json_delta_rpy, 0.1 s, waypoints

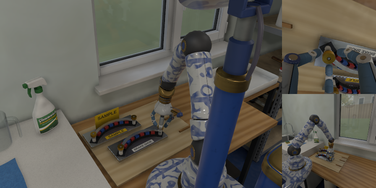R 455 -133 81, 1 9 -100, 21 97 9, 40, tips 0 -28 146, 25 14 147, -24 14 146. Base. Camera -281 491 905, 69 -47 -55, -56 -83 1

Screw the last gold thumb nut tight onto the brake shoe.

{"arm": {"position": {"x": -0.3, "y": -0.8, "z": -0.2}, "rotation": {"roll": -0.3, "pitch": -1.5, "yaw": 15.7}, "grip": 0.29, "thumb": {"thumb_x": 0.0, "thumb_y": 0.0, "thumb_z": -0.5}, "index": {"index_x": -0.1, "index_y": -0.1, "index_z": 0.1}, "middle": {"middle_x": -0.1, "middle_y": 0.0, "middle_z": -0.1}}, "base": {"forward": -0.2, "left": 0.0, "turn_left": 0.0}}
